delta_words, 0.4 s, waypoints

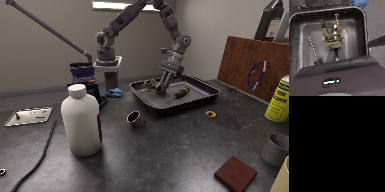R 93 333 704, -37 88 -29, -62 0 78, 11. Camera 1256, 2 46 89, 100 -3 0

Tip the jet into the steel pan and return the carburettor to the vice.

R left 2 near 2 tipnear 7 tipleft 8 close 11
